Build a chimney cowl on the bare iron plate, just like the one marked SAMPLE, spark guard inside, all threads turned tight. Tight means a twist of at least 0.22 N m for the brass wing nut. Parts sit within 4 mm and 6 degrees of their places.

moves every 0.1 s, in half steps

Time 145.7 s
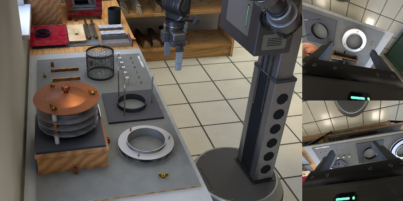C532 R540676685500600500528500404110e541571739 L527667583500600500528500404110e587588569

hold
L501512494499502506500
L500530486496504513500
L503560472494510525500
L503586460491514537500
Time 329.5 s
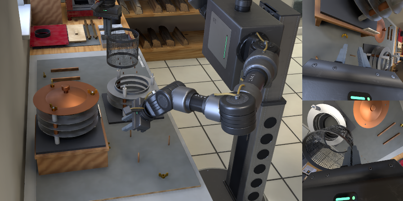C532 R464677661499600500404499529002e504598711 L485722562442571540495448585030e569659492

R559504397
R549508415
R532520445
R517530471
R508524489
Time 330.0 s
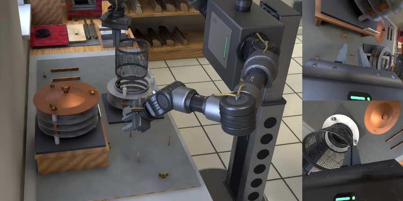C532 R473681645500600500404500529002e503600700 L485722562442571540495448585030e569660492

hold
hold
hold
R502516500500500498500
R502538500
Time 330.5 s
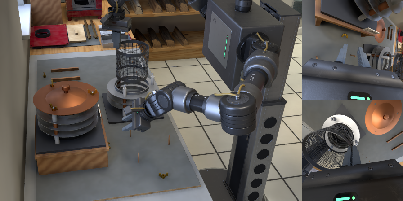C532 R473684645500600500404500529002e502601700 L485722562442571540495448585030e569659492

R502554500
R500554500498500498500
R500538500
R502522500
R502512500
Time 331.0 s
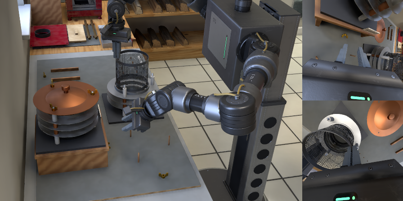C532 R473694645501600500404501529002e498608701 L485722562442571540495448585030e569660492

R502510500
hold
hold
hold
R502498500
hold
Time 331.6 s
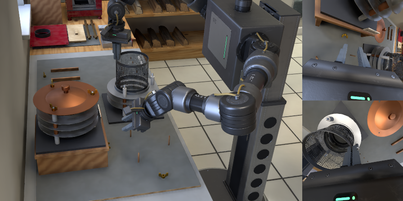C532 R473696645501600500404501529002e497609701 L485722562442571540495448585030e569660492

hold
R500516502
R500532502
R502546500
R502548500
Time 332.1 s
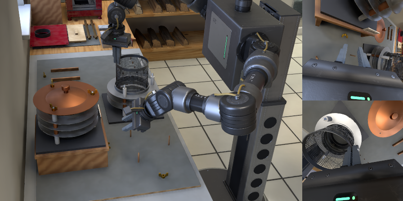C532 R473701645501600500404501529002e495612701 L485722562442571540495448585030e569660492

R502550500
R500550500
R500544500e489524492
R500538500
R502528500
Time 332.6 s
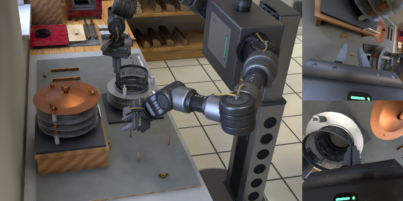C532 R473713645501600500404501529002e492619699 L485722562442571540495448585030e569660492

R502518500
R502512500
R502510500
R502506500
hold
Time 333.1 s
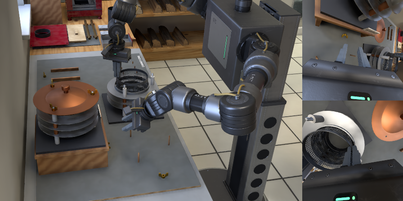C532 R473717645501600500404501529002e491622699 L485722562442571540495448585030e569660492

hold
hold
R500508500
R500516500
R500522500
R500520500
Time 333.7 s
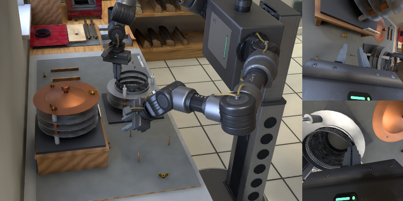C532 R473720645501600500404501529002e490623699 L485722562442571540495448585030e569660492

hold
R502504500500500500515
hold
hold
hold
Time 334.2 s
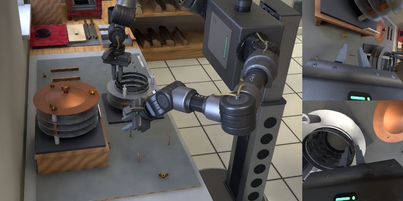C532 R473722645501600500404501529017e490625699 L485722562442571540495448585030e569660492

hold
R500500502
hold
hold
hold
R500476500
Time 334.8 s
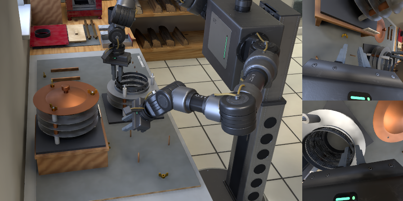C532 R473721645501600500404501529017e490625699 L485722562442571540495448585030e569660492

R496454499
R479444502498500502500
R457454505494500501533
R423486509489500502500
R399522511487500504500
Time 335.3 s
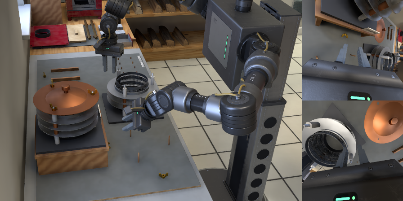C532 R462713646500600495404501529035e491620701 L485722562442571540495448585030e569660492

R384546514485500505500
R380552513484500507500
R380552513484500507500
R384552514484500507500
R388554513484500507500
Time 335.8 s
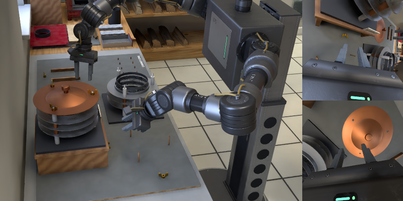C532 R433725650495598481404501529050e486636699 L485722562442571540495448585030e569660492

R397556510484500507500
R424556507
R457548505495500503500
R482530499497500504500
R494512499
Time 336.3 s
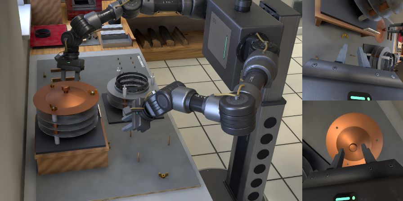C532 R419736651493597475404500529050e485652691 L485722562442571540495448585030e569660492

hold
hold
hold
R502516500e496520497 L493510505487498502514
R502532500e499534492 L484520509475494504500
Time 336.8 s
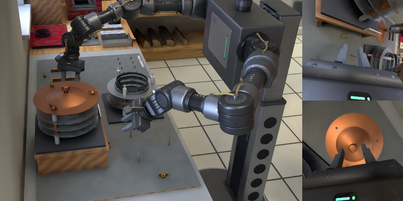C532 R420738651492597475404500529050e484653691 L484723562441573536495452588030e568659492

R502544502 L475530516462490508500
R500540502 L468538519456488508500
R502526502 L468540521453486512500
R500508502500500500460 L468540519453484514500
R502500500500500500460 L467546516457482515500
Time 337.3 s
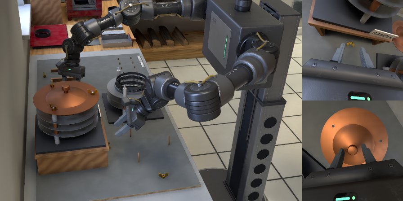C532 R419744651492597475404500529048e485659690 L476733567433574501487486598044e545659507

R502496500500500500460 L465550514463482516500
R502478500500500500460 L466554508474486512500e431532581
R506452499500502500500 L471548501e468530543
R516414499500504500500 L485530495495498503500e494520513
R533384498500508500500 L499512496498500502500
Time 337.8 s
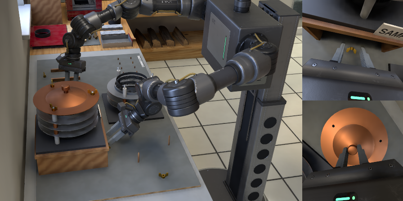C532 R421735651492597476405500531027e484653693 L469744568428568485480500598044e532666521

R543370499500510502500
R550374503498512500500
R555380501498514500500
R559384498498516500500
R574392497500518500500
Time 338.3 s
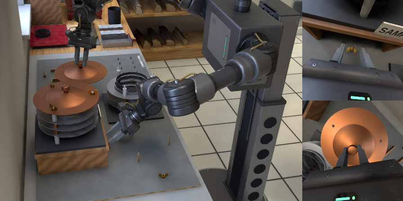C532 R434705651489597477409500542027e487630708 L469744568428568485480500598044e532666522

R588406497500522500500
R606438498498526500500
R618468498498530500500
R624488499498532498500
R624494497500530498500e512478524
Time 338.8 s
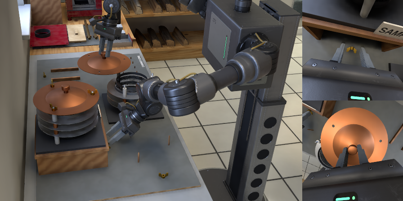C532 R462695651483596480423500563027e492621721 L470744568428568485480500598044e532666522

R610498497500526498500e515466509
R594504498500522500500e515466497
R561518499500516500500e505486493
R533528500500508498500e495508493
R512522500e494510497
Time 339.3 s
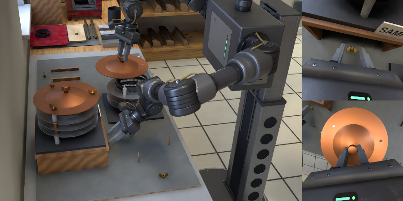C532 R478699650481597483432500574027e494617721 L470744568428568485480500598044e532666522

Re498502500
hold
hold
hold
hold
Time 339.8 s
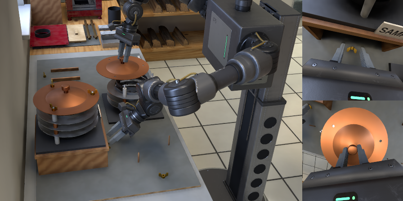C532 R478700650481597483432500574027e493618721 L470744568428568485480500598044e532666522

hold
L500498502
L499498504
hold
hold
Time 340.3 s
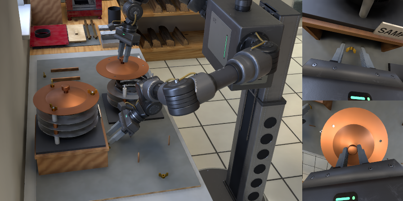C532 R478700650481597483432500574027e493618721 L469744568428568485480500598044e531666522

hold
R512498490
R526500478
R536502470
R536502466500502502500
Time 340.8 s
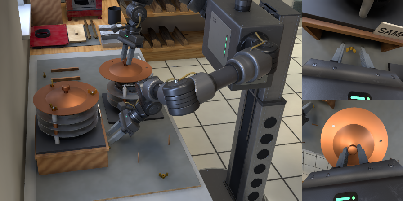C532 R483701646481597483432500574027e493617717 L469744568428568485480500598044e531666522

R534502467
R531502471
R526502480
R519502487
hold
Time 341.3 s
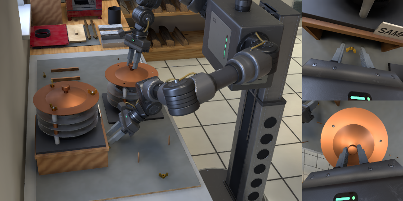C532 R489703640480597483433499574027e492617709 L469744568428568485480500598044e531666522

R502498498
R500502500
R502508500
R502506500
hold
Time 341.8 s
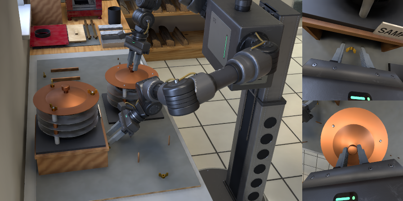C532 R489705640480597483433500574027e492619709 L469744568428568485480500598044e531666522

hold
hold
R502508500
R502518500e496510497
R502516500e496508497
R500508500500500500515e498504500
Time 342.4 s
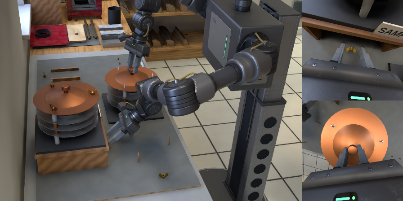C532 R489708640480596483433500574027e491620708 L469744568428568485480500598044e531666522

Re500500502
hold
hold
hold
hold
hold
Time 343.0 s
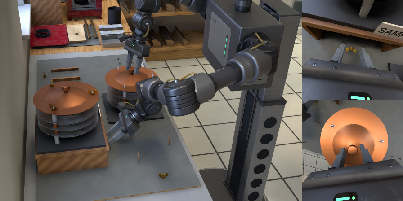C532 R489708640480596483433500574042e491620708 L469744568428568485480500598044e531666522

R502476500 L494512497
R498452502 L487524496
R484440509498504502500 L489534496
R466448518495510503496 L496530499
R437476536492518509500 L500520500
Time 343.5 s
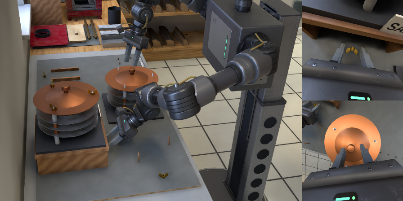C532 R486698642479596482435500576042e494615713 L468749567428568485480501598044e532670522

R412510552492524513500 L500508502500500500460
R396532559489528514500e492536559 L500502502500500500460
R392540560489528516500 L502496502500500500460
R392540560491530517500 L508476501500500500490
R394542561493530517500 L515450505502500498490
